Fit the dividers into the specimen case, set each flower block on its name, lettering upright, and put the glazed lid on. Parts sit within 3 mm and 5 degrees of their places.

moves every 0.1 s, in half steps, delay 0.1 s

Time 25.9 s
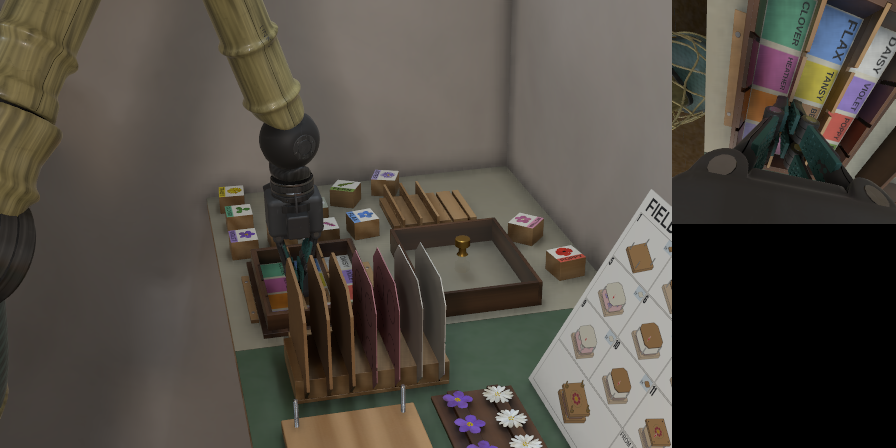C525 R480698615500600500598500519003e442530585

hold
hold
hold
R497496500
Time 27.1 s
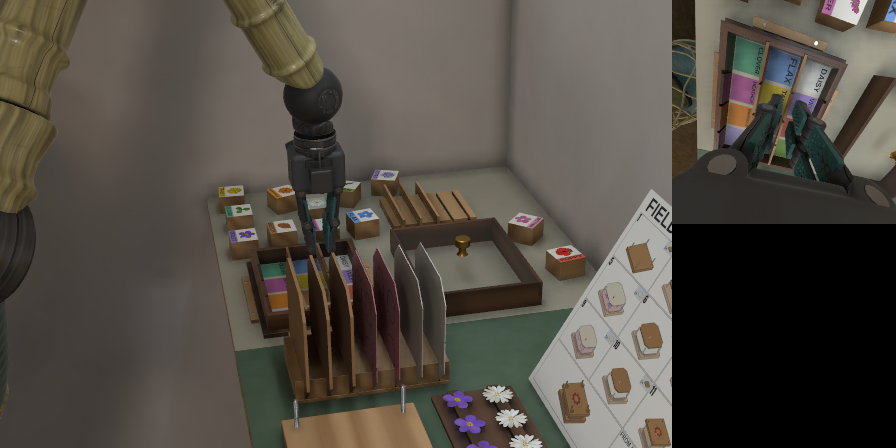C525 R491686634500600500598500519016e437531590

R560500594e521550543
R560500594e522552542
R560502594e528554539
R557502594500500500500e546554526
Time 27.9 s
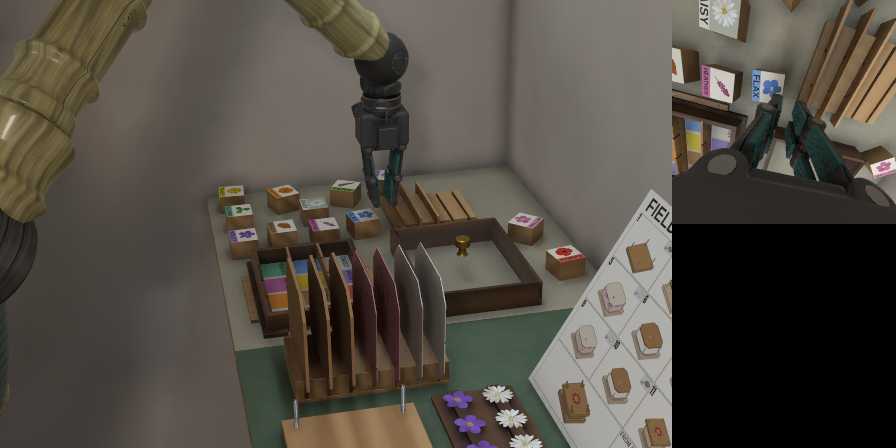C525 R516686675499600499598501519016e451557605

R530522546
R516528521
R505522507
R499512502
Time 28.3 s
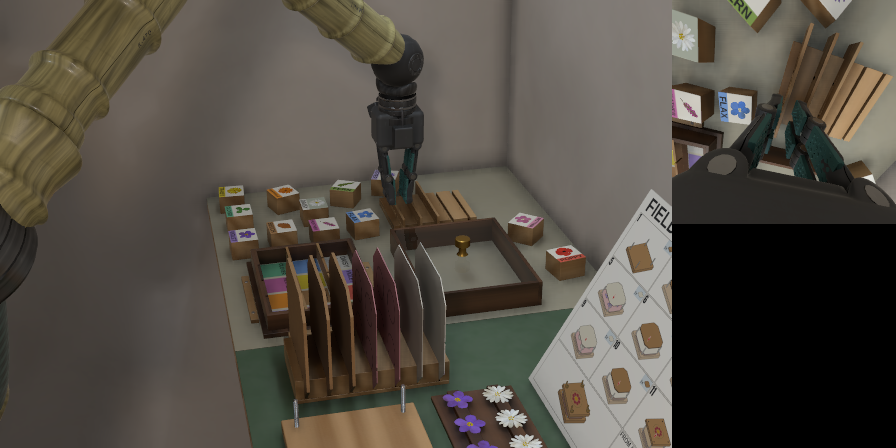C525 R520691682499600499598501519016e455565608

hold
R500502500
hold
hold
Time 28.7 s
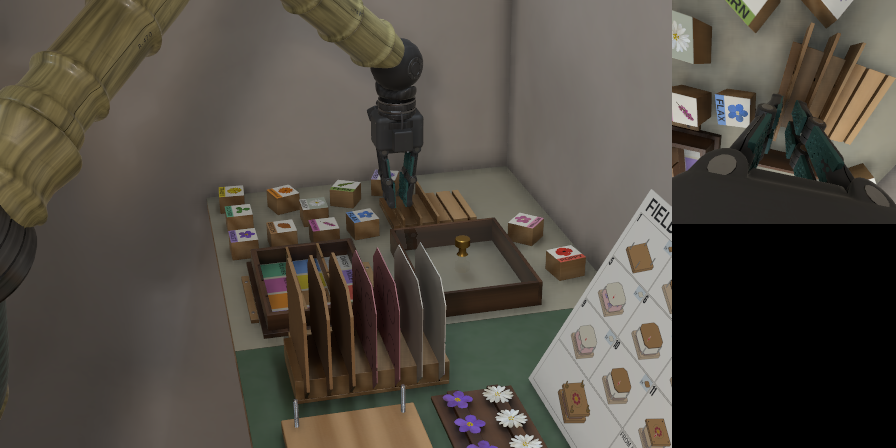C525 R520692682500600500598500519016e455566609

R498512499
R498524499
R499528502500502500500
R499522502500502500484
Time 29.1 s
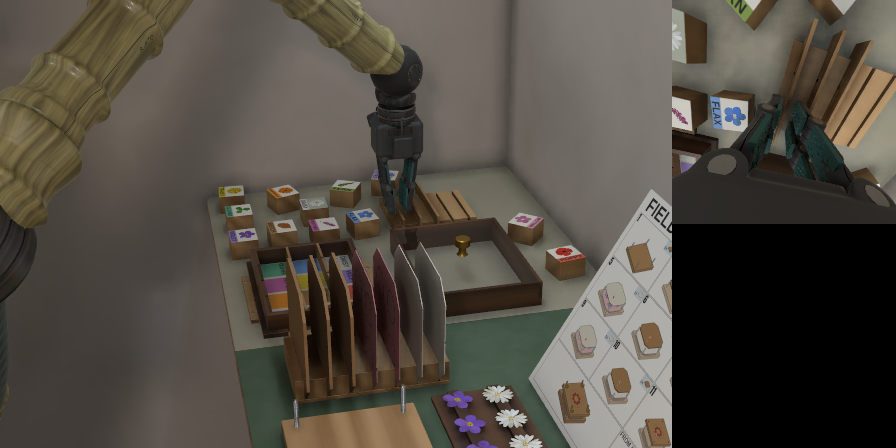C525 R520696682500600500598500518016e456568609

R498512499
hold
hold
R500496500
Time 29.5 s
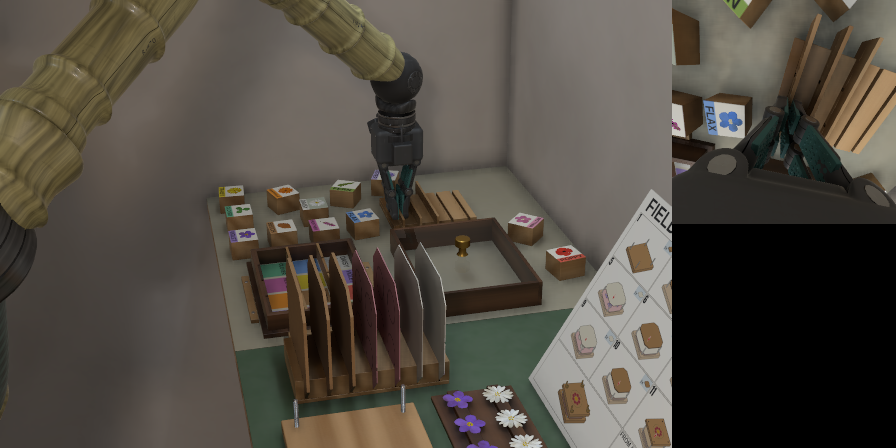C525 R520697682500600500598500518003e456569610

R500482500
R498464499500502500500
R489446488501510498500e471458491
R475440474501524498500e458442488
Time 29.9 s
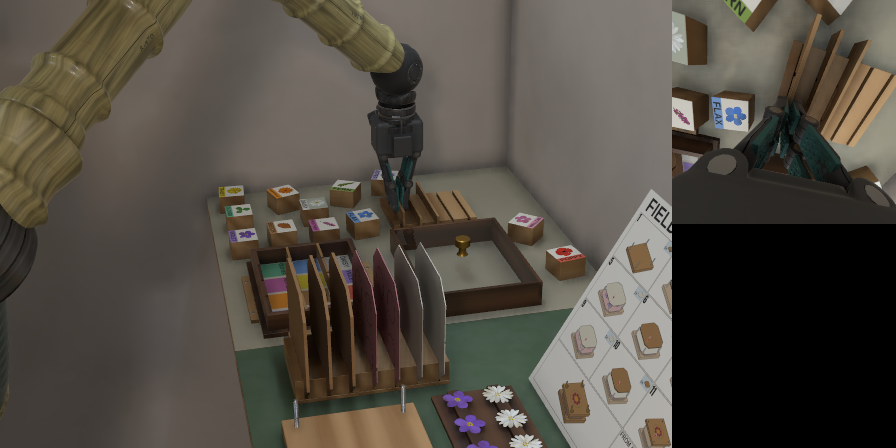C525 R519691681500600500599500515003e453563608

R455454455500544497500e461430475
R439476436500560497500e466426466
R432492425501568498500e461430465
R429498423501570498500e464436465
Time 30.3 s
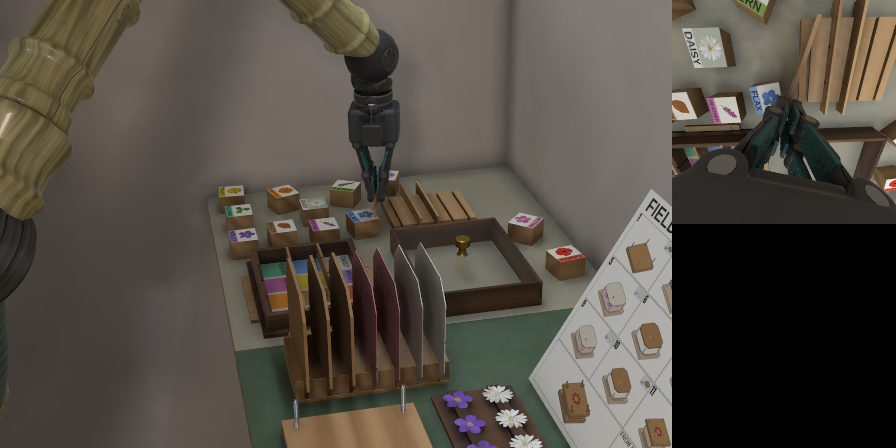C525 R508684668503600501597498474003e444548602

R428500424501572498500e460444470
R428498424501572498500e460446470
R428500424501572498500e460450470
R428500424503570500500e459454471
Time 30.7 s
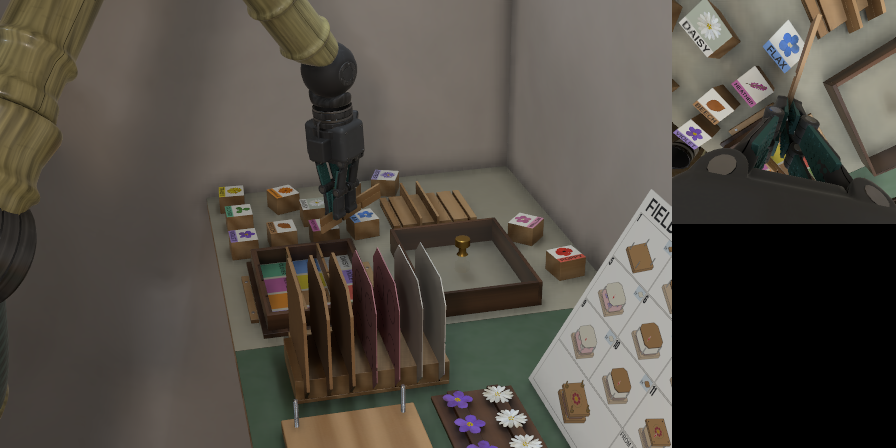C525 R492684651505600501569497428003e435535595

R432500425503568500500e463458469
R437500432504564498500e473462467
R448504447503552500500e482472475
R462508458501540498500e489484485
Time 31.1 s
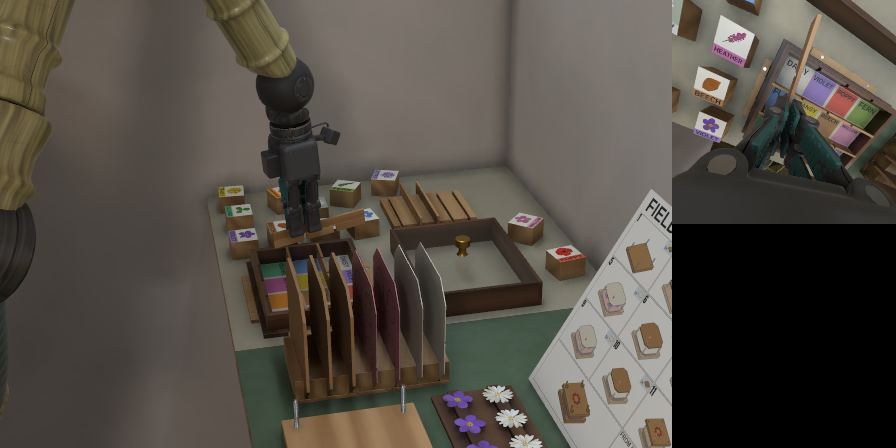C525 R479685636507600502529500404003e429527588

R478512476500522500500e499496494
R489514491500510500500e508502499
R498512499e512506502
R500506500e506504502
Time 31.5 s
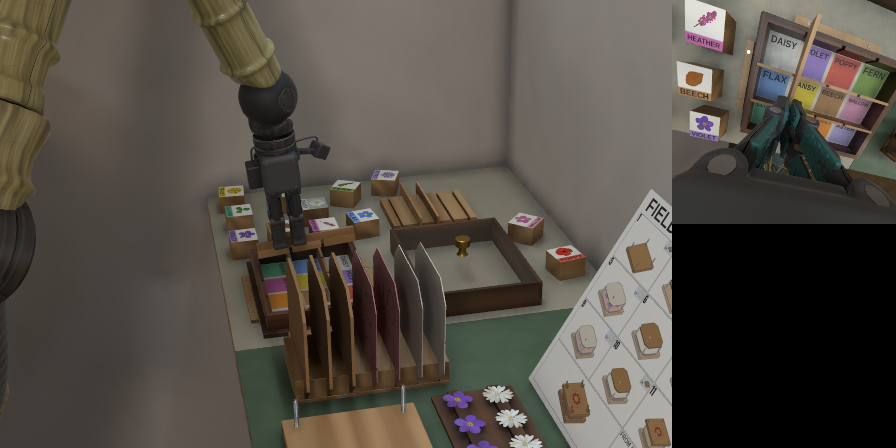C525 R476688633508600501518500402003e430527588

R500502500e502502501
Re502502501
hold
hold
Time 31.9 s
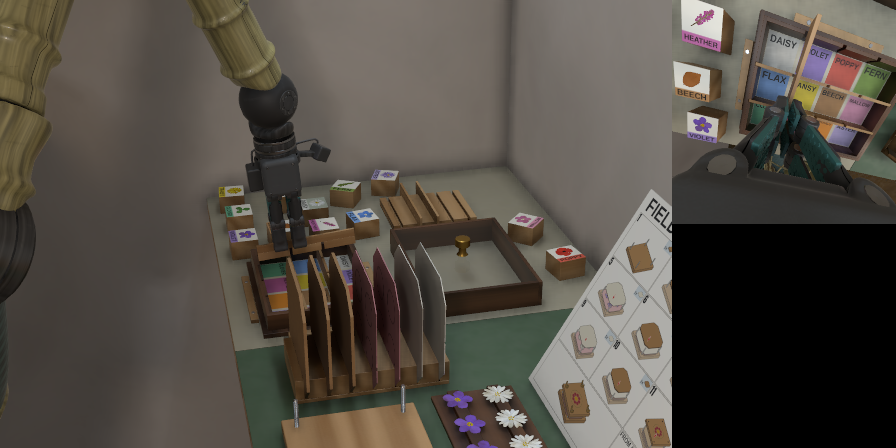C525 R476688633508600501518500402003e430527588

R498504499
R497510500
R497514500
R500514500
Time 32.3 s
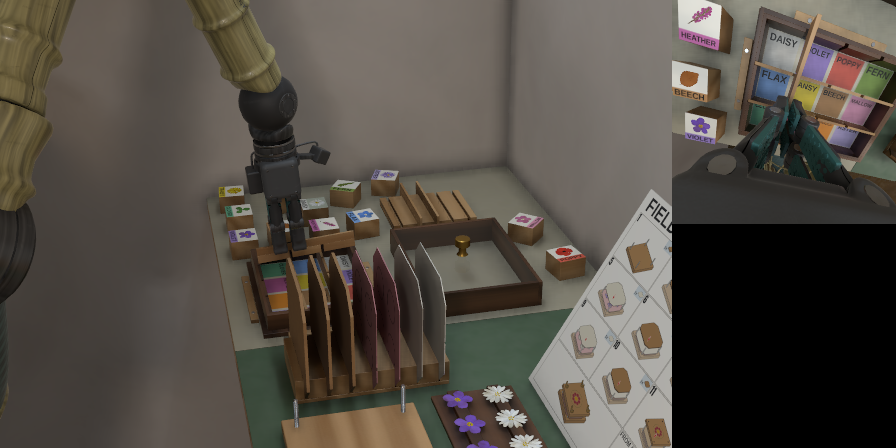C525 R476690633508600501519500402003e430528589

R500510500
R498506499502498501500
R496504499
R497506500499498502500
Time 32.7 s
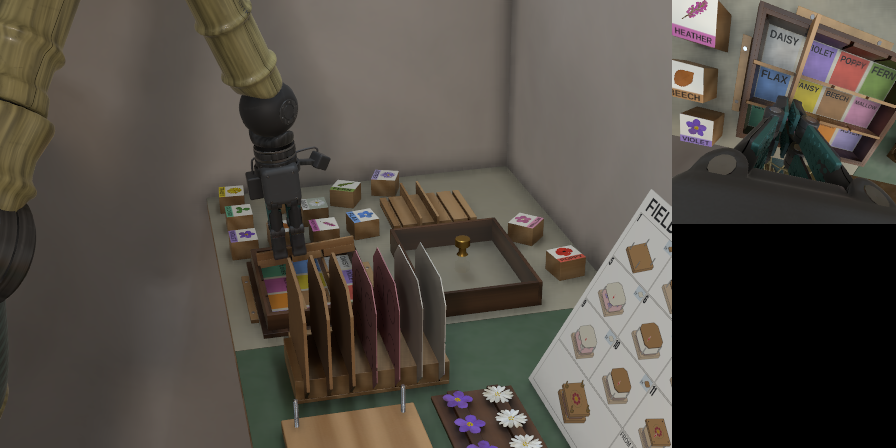C525 R475692633507600502519501402003e432529589

R499506502499500504500
R500506500499500507500
R501508498499502507500
R501510498498502506500
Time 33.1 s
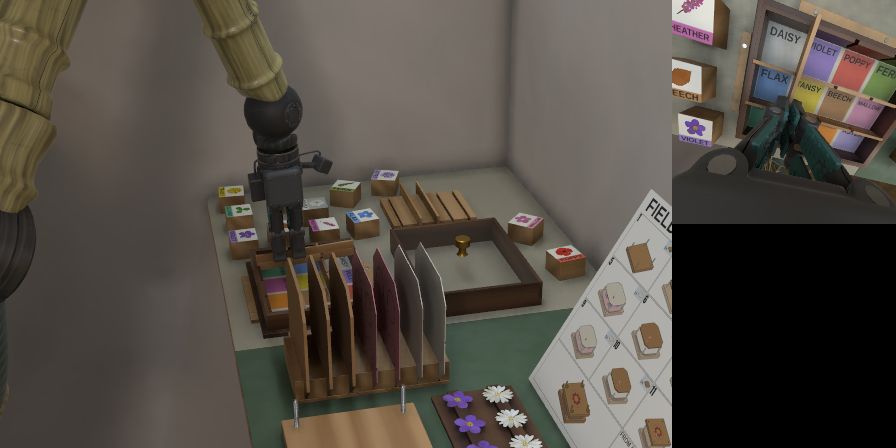C525 R475693633503600501519501402003e436530589

R500514500498502506500
R502516501
R503518500500500503500
R501516498
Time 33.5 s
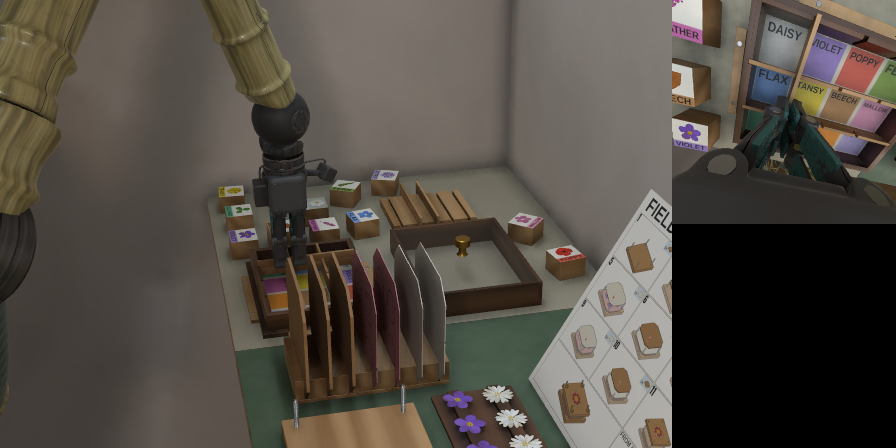C525 R476697633500600500519500402003e440533589

R500510500
hold
hold
R500502500500500500510
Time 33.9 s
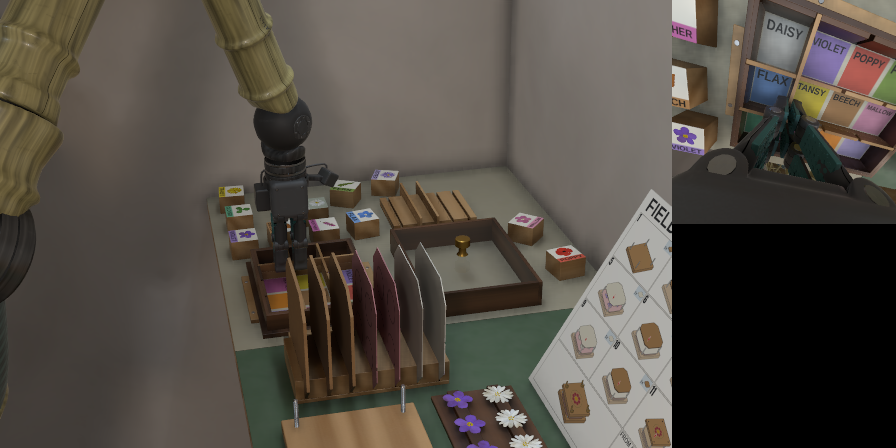C525 R476697633500600500519500402003e441533590

hold
hold
hold
R500490500
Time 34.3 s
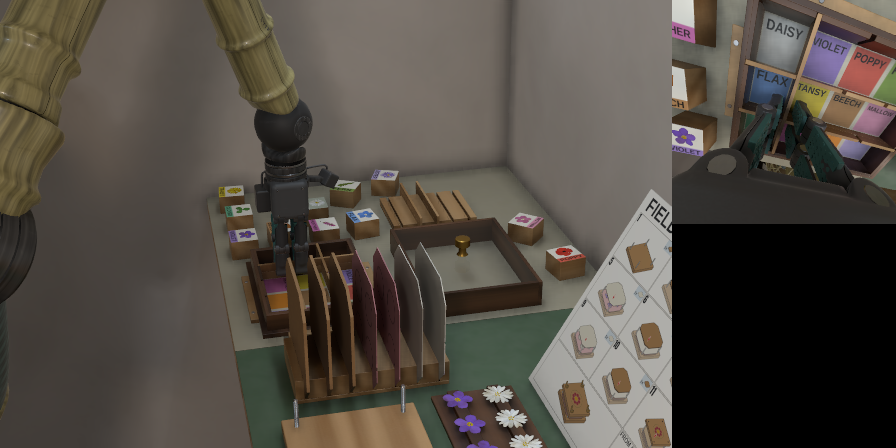C525 R476698633500600500519500402016e442534590

R500474500
R508456509500492500500
R521444522500480500500
R542452540500464500500
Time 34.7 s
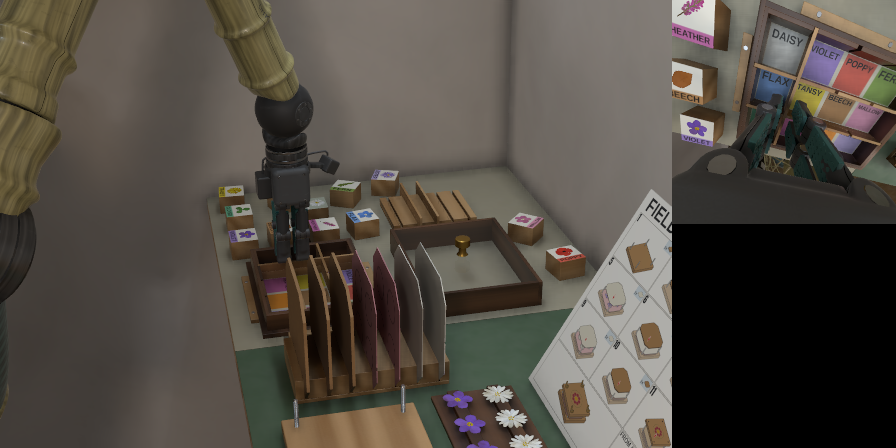C525 R478689635500600500526500403016e440529586

R562478560500448500500
R575498570499436502500
R579504574500434500500
R578500572501434498500
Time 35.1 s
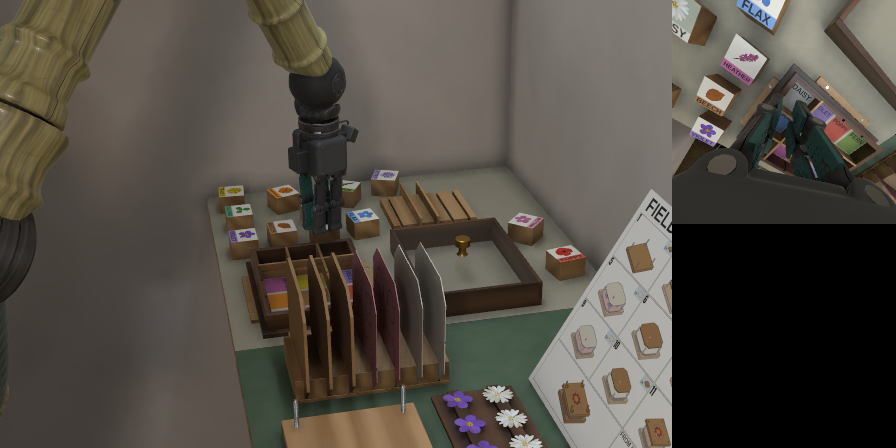C525 R493686650499600499565500424016e454536585

R573498571501434498500
R575500573501434498500
R576502574502434501500
R576502574502434501500
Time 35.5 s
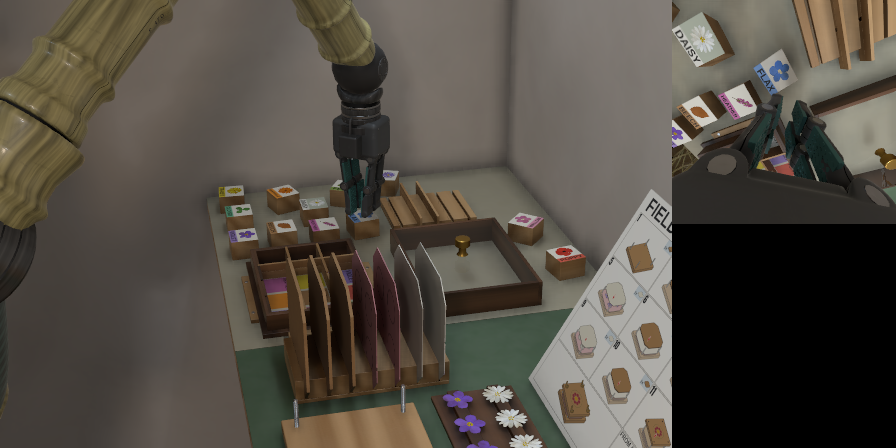C525 R509686666499600499594500465016e470549585

R575500573503434500500
R569506567501440498500
R559514557501448498500
R541522542503462500500
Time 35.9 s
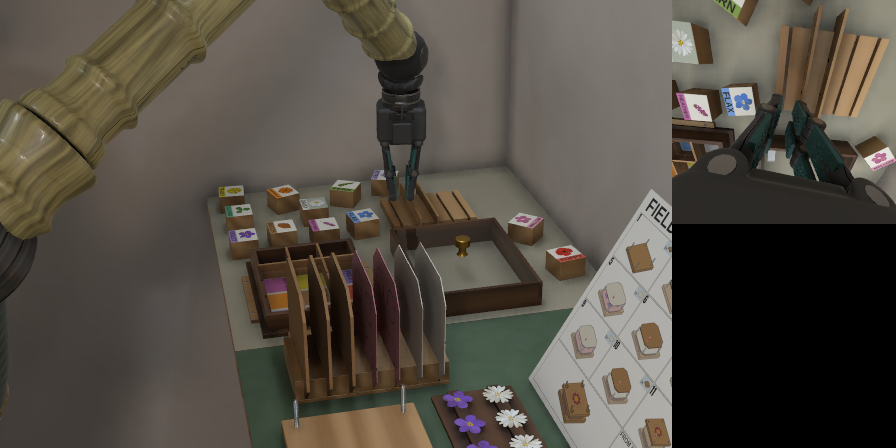C525 R525687680499600499600501509016e482566588

R522526524503480500500
R505522509
R499514504501498498500
R497508500
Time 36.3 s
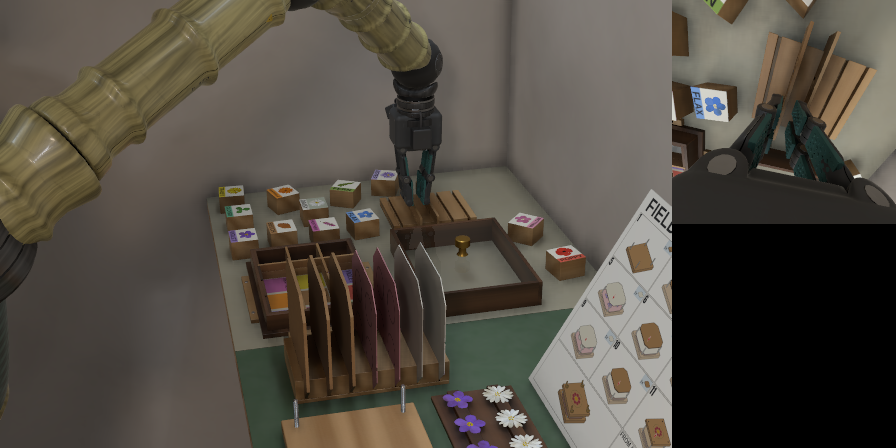C525 R528692683499600500598501519016e484573590

hold
hold
hold
hold
hold
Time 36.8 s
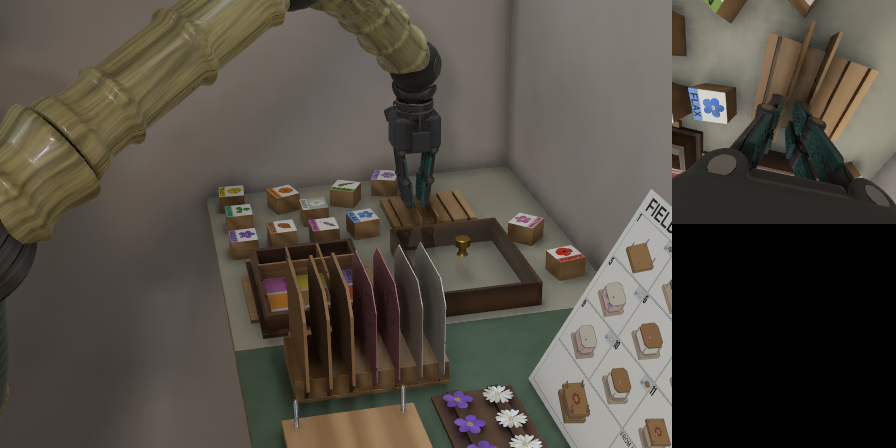C525 R528692683500600500598500519016e484573590

R499510502
R497520503500502500500
R499522502
R500516500501500498484
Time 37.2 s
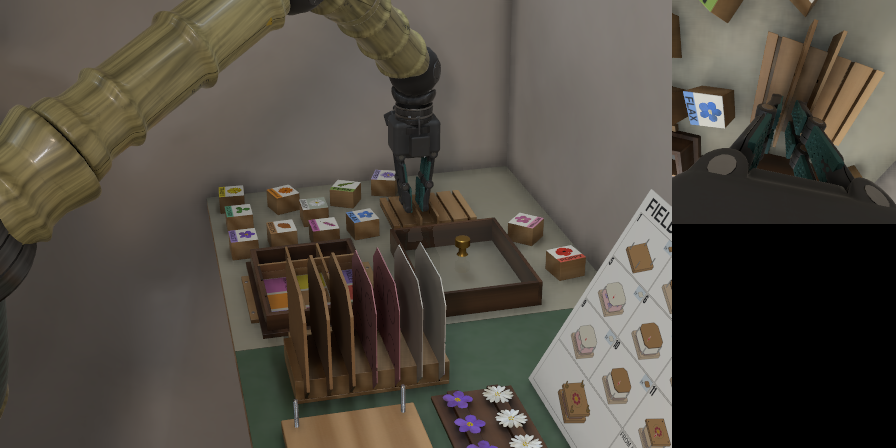C525 R527696683500600500598501518016e484575591

R498508499501500498500
hold
hold
R499496502
